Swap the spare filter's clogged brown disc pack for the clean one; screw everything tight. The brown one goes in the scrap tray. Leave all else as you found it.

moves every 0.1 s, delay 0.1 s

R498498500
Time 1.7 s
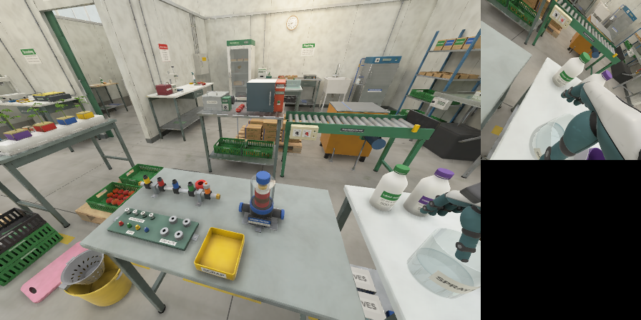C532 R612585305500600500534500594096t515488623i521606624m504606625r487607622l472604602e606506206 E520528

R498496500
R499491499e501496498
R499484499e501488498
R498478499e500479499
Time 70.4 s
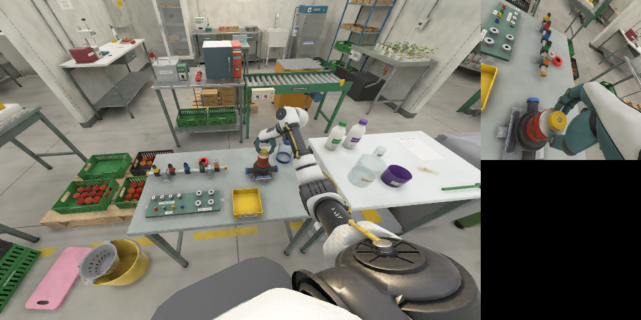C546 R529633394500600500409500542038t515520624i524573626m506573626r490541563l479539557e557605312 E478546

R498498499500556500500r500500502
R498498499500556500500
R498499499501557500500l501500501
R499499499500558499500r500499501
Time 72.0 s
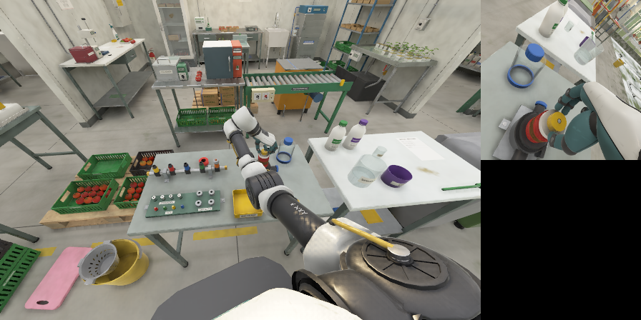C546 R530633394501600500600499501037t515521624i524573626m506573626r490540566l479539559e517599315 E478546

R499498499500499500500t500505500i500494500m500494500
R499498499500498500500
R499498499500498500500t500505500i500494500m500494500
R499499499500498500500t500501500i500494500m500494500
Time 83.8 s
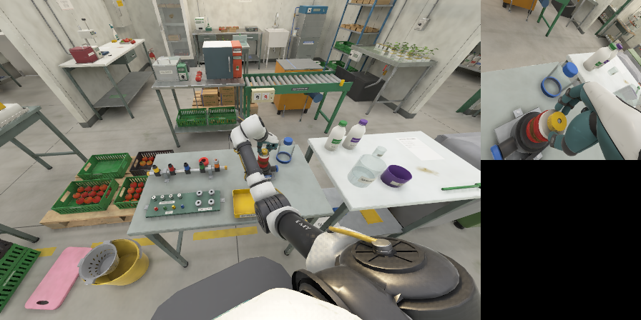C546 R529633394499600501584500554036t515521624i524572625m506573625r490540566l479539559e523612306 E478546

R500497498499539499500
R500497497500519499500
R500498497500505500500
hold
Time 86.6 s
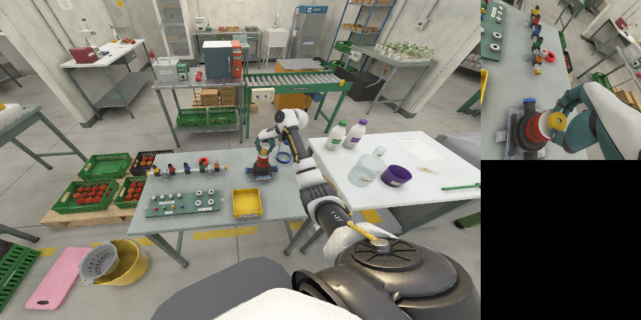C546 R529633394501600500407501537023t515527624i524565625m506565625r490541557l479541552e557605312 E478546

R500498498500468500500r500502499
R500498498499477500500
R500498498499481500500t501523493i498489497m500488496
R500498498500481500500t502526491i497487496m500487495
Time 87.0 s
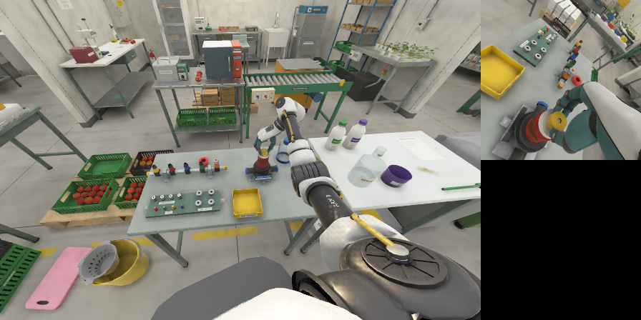C546 R529633394500600500401500489023t515527624i524565625m506565625r490543556l478541551e549593322 E478546

R499498499500481499500t501518495i498491498m500490497
R499498498500484499500t501517495i498491497m500490496l500501500
R499498497500491500500t501520494i498489497m500489496
hold
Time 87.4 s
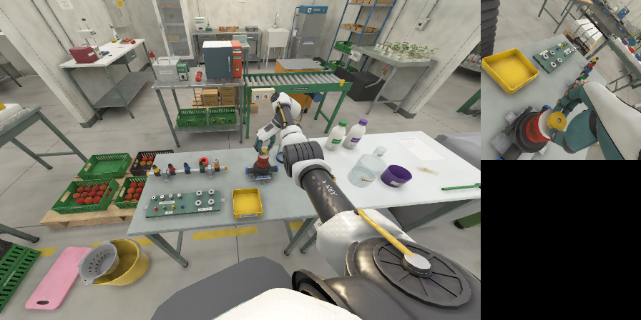C546 R529633395500600499407500464024t515527624i524566625m506566625r490543556l478542551e542579329 E478546

Rt500518495i498491497m500491496
hold
Rt500515496i499492498m500492497
Rt500506498i500497499m500496499
R500498498501502499500t500499500i500501500m500501500
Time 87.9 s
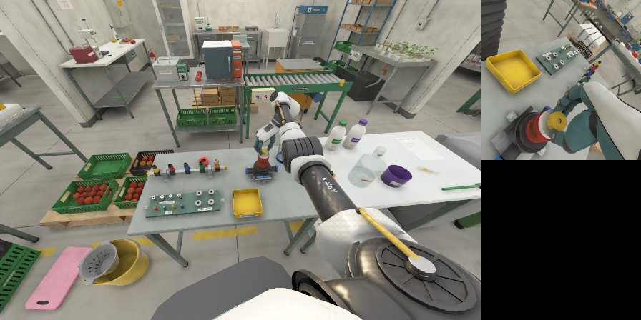C546 R529633394500600499408499462024t515526624i523566625m507566625r490543556l478542551e541577329 E478546

R500498498501508500500t500497500i500503500m500503500
R500498498500514500500t500496500i500505500m500504500
R500498498500521500500t500495500i500505500m500506500r500498504l501498502
R499498498500528500500t500497500i500504500l500499502
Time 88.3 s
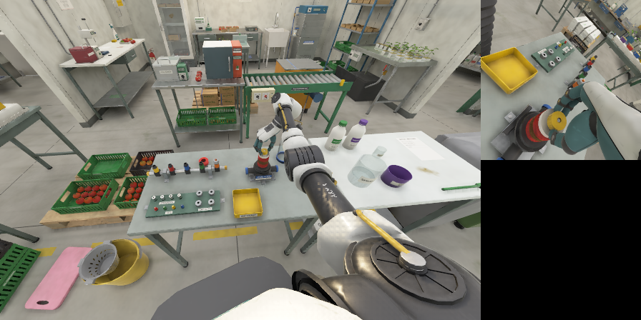C546 R529633394500600500404500472030t515524624i524569625m507569625r490543556l478542551e545585326 E478546

R499499497500533500500m500502500r500498507l500499504
R499498497500536500500r500500504l500499503
R499497497500543500500r500500504l501498504
R499498498500549500500r500500502l501498503
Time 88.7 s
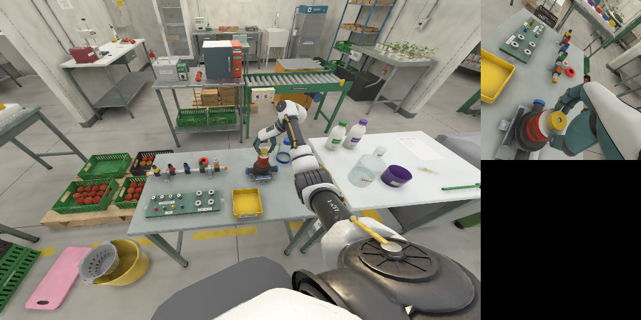C546 R529633394501600500401501515037t515521624i524573625m507573625r490541562l478541555e554600316 E478546

R498498498501554501500r500500502l501499503
R498498499501555501500r500500502
R498498499500557500500
R498498499500557500500r500499501l500500501
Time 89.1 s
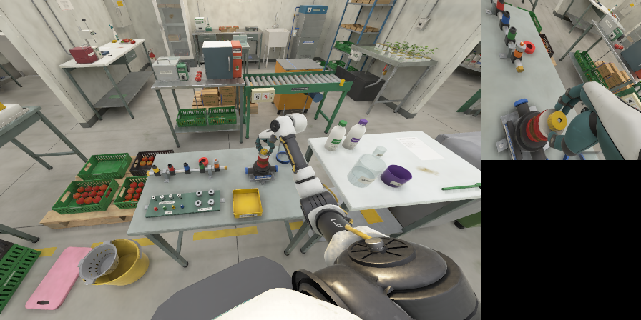C546 R529633394500600500436500577037t515521624i524573625m507573625r490541565l479539558e557613304 E478546

R498498499500558500500
R499499499500558499500
R499499499499559499500
R499499499499560499500
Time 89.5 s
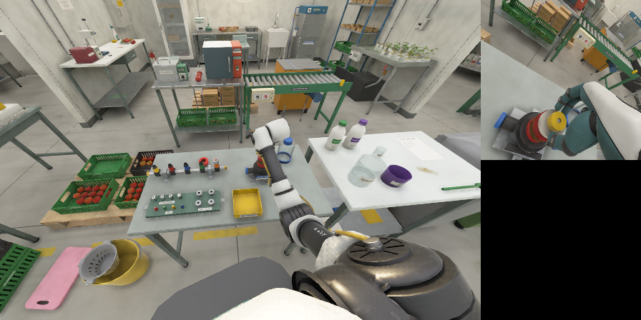C546 R529633394499600500511500599037t515521624i524573625m507573625r490540566l479539559e540619299 E478546

R499498499499560499500
R499498499499560499500
R499498499499558499500
R499498499499557499500
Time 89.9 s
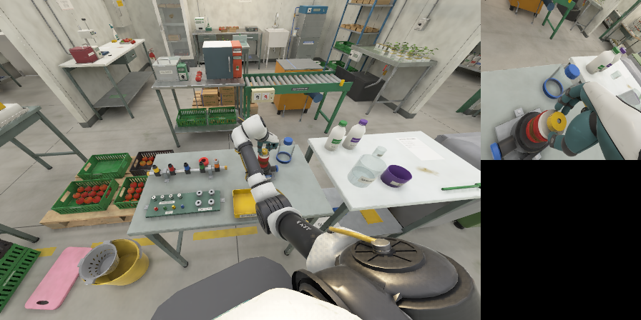C546 R530633394499600500581501558037t515521624i524573625m507573625r490540566l479539559e523612305 E478546

R499497498499543499500
R499496497500523499500
hold
hold
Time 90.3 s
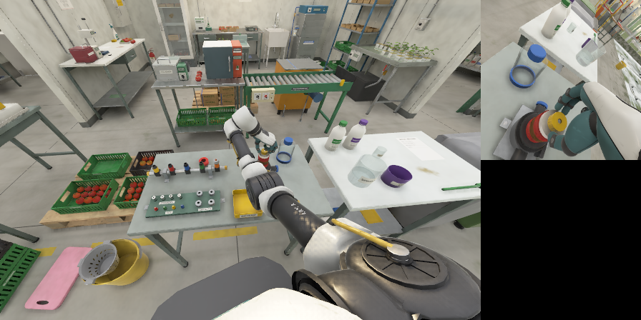C546 R530633394500600500600500503037t515521624i524573625m507573625r490540566l479539559e517599315 E478546

hold
R500498499500499500500t500504500i500496500m500495500
R499499500500498500500
R499499499500498500500i500495500m500495500
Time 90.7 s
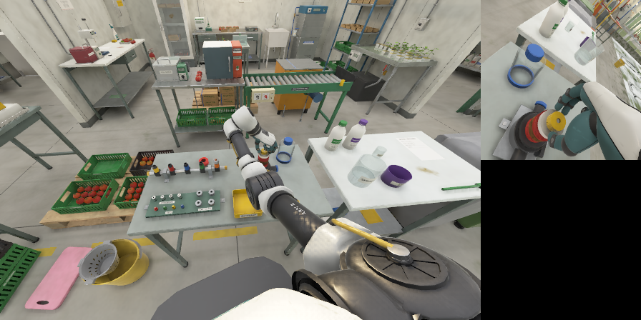C546 R529633394500600500600500502036t515521624i524572625m507572625r490540566l479539559e517599315 E478546

R499498498500498500500t500503500i500495500m500495500
R500497498500498500500m500495500
R500498499500497500500t500499500i499500500m500499500
R499498499500489500500t501509498i499496499m499496498r500500499l500501499
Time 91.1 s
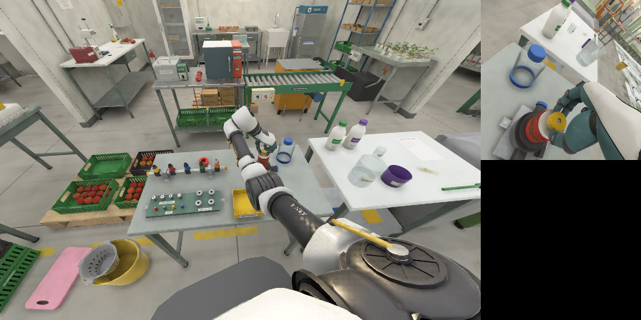C546 R529633394500600500600500505027t515524624i524567625m507567626r490540566l479539559e517600314 E478546

R499498499500479500500t502520495i498491498m499491496r500500497l501501498
R499498498500463500500t502528491i499487496m499487494l501501497
R500498498500450500500t501525492i499487496r500500497
R500498499501443500500t501526491i498485495m500486494r500500497l500500498
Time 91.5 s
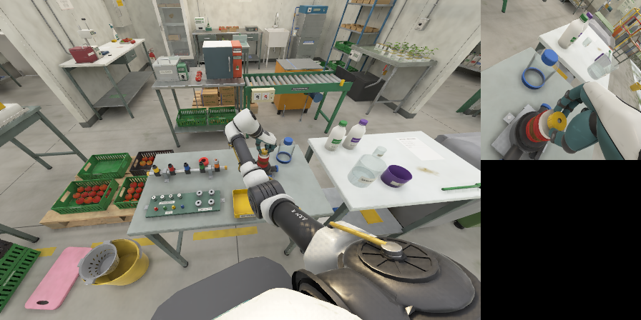C546 R529633394500600499594500534024t516527624i523566625m506565625r490540563l479540557e520607309 E478546

R500498499501442500500m500486495r500500497l500500498
R500498499500441500500i498486496r500500497l500500498
R499498499500441500500m500487495r500501497l500501498
R499498499500442500500
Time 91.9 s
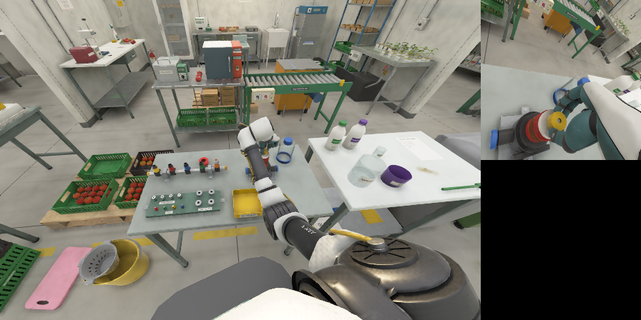C546 R529633395500600500540500592023t516527624i524566625m506565625r490540560l479540555e532618300 E478546

R499498498500442500500t500526491r500501498l500501498
R499498498500441501500
R499498498500441501500
R499498498499443501500r500501498l500501498
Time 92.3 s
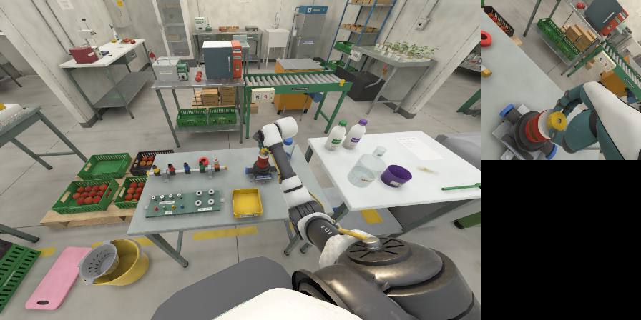C546 R529633394501600500460500592023t516527624i524565625m506565625r490541558l478541552e552617301 E478546

R500498498499444501500
R500498498499446501500
R500498499500449500500r499501500
R499498498500458500500
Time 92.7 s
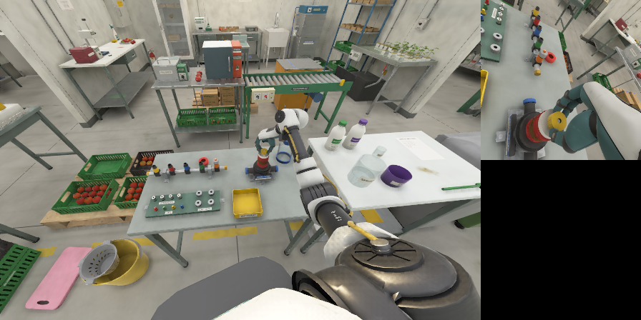C546 R529633394500600500407500536023t516527624i524565625m506565625r490542556l478542551e557605312 E478546

R499498498500468500500
R500498498500477500500
R500498498500480500500
R500498498500482500500
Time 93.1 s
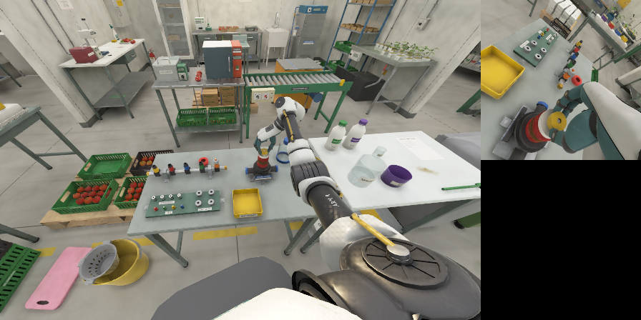C546 R529633394500600500401500489023t516527624i524565625m506565625r490543556l478542551e549593322 E478546

R500498499500482500500
R500498498500484500500
R499498497500490499500
hold
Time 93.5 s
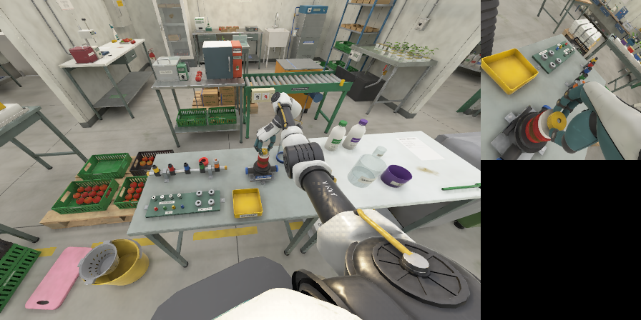C546 R529633394499600500406499465023t516527624i524565625m506565625r490543556l478542551e542580329 E478546

hold
R500498498500501500500t499522493i498488497m500489496
R500498498500503500500t500510498i499495499m500495499
R500498498501510500500t500499500i500501500m500501500
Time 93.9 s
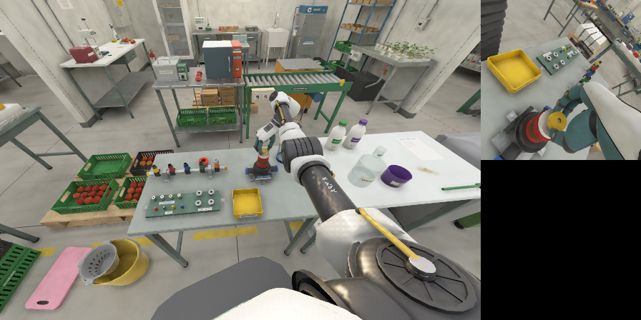C546 R529633394500600499408500462023t516527624i524566625m506565625r490543556l478542551e541577330 E478546

R500498498501517500500t500497500i500502500m500502500
R500499498500524500500t500496500i500504500m500504500
R500499498500530500500t500494500i499506500m500506500r500499502l500499503
R499498497500534500500t500496500m500507499r500498506
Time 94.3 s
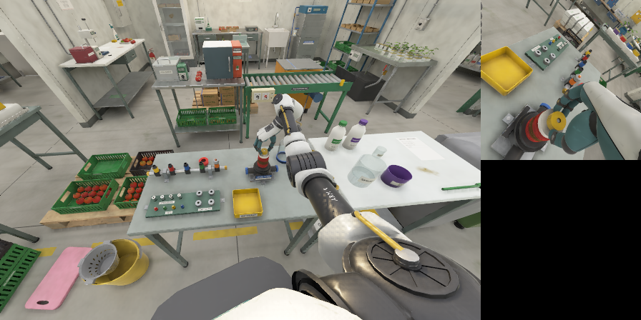C546 R529633395500600500402500482029t515524624i525569626m506568626r490543556l478542551e547590324 E478546

R499497497500538500500t500498500m500504499l501498506
R498498497500545500500m500501500r500499503l501499503
R499499498501551500500i500499499m500499500r500500502l501498503
R498499498501555501500r500500502l501499503
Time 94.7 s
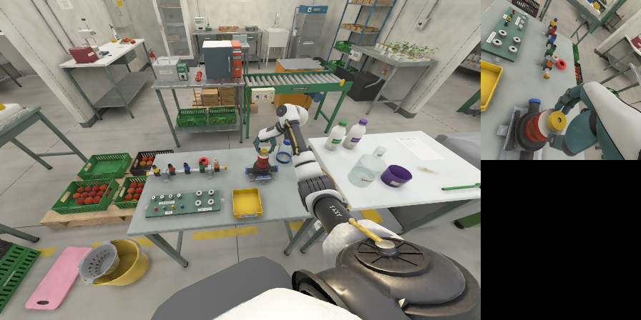C546 R529633394501600499406501535038t515520624i524573626m506574625r490540562l478540556e557604312 E478546

R498498499500556501500
R499498499500556500500r500500502
R499498499500557500500r500500502l500500501
R499498499500558499500l500500501
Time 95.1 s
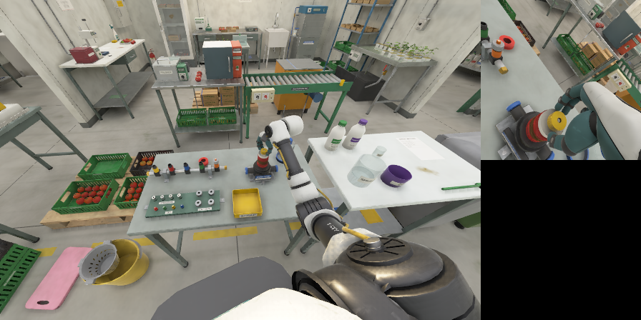C546 R529633394500600500458500591037t515520624i524572625m506573625r490540564l479539558e553616301 E478546

R499499499499559499500
R498499499499559499500r500500501
R498499499500560499500
R499498499499560499500
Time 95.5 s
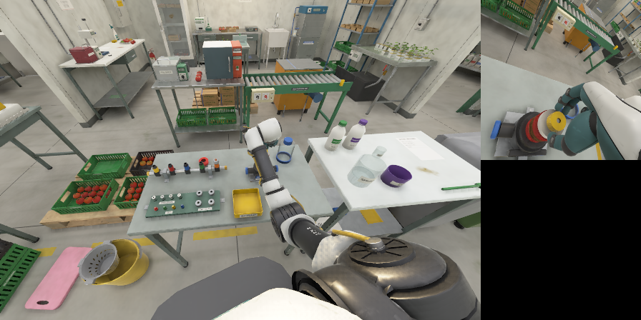C546 R529633394499600500538500593037t515520624i524572625m506573625r490540566l479539559e534618300 E478546

R499498499499559499500
R499498498499558499500
R499498498499555499500
R499496498500537499500
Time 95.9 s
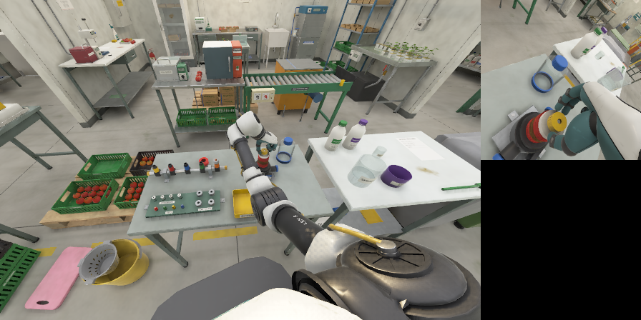C546 R529633394499600500594501535037t515520624i524572625m506573625r490540566l479539559e520607309 E478546

R500496498500516499500
hold
hold
hold
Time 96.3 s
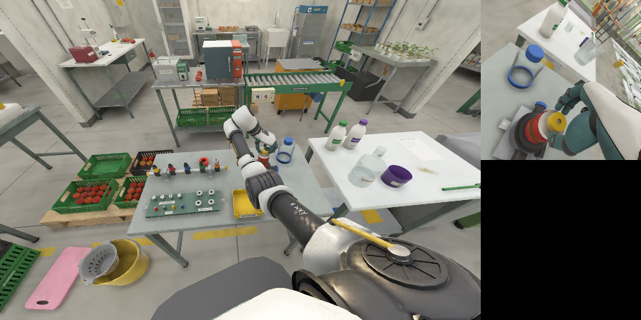C546 R530633394501600500600499502037t515520624i524572625m506573625r490540566l479539559e517599315 E478546

R499499499t500504500i500497500m500496500
R499499499500498501500
Rt500504500m500496500
R499498498500498500500t500504500i500497500m500496500
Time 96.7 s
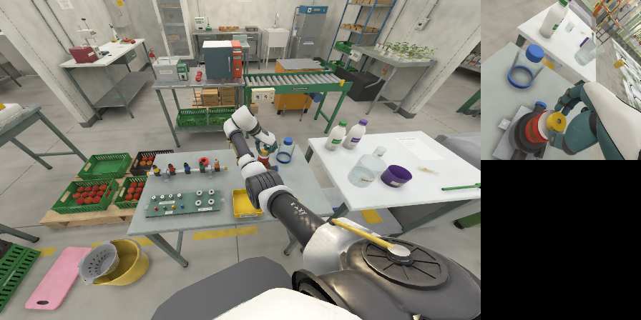C546 R529633394500600500600500503032t515523624i524570625m506570625r490540566l479539559e517599315 E478546

R499498499500498500500m500496500
R499498499500496500500t499499500i500497500m500496500
R500498498501489500500i500497501m500501500
R500498498501479500500i500497501m500501500
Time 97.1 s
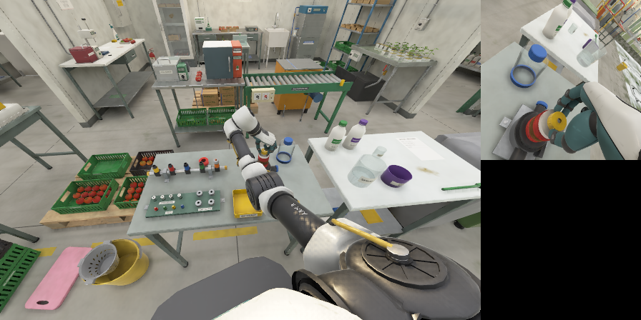C546 R529633394500600499600500507027t516525624i524568625m506567625r490540566l479539559e517600315 E478546

R499499499500463500500i500496500
R499498499500450500500t501510498i499496498m500495498r500500499l500500499
R499498498500443500500t501517496i499492497m500491497r500500497l501500497
R500498498501442500500t502524493i498489496m500488496
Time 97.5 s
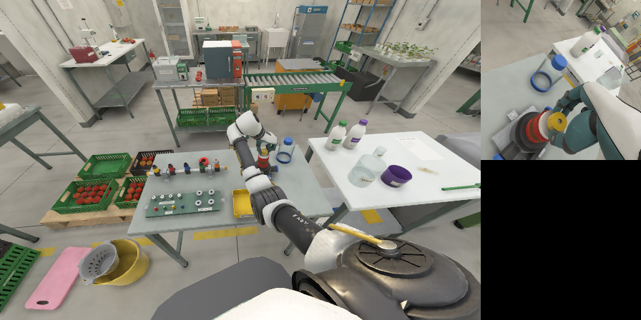C546 R529633394499600500586501551027t515524624i524566626m506567625r490540566l479539559e522611306 E478546

R500497498501441500500t501525492i498487496m500487495r500500497
R500497498500442500500t501526491i498487496r500500497l501500497
R500497499500441500500
R499497499500442500500m499487495r500500497
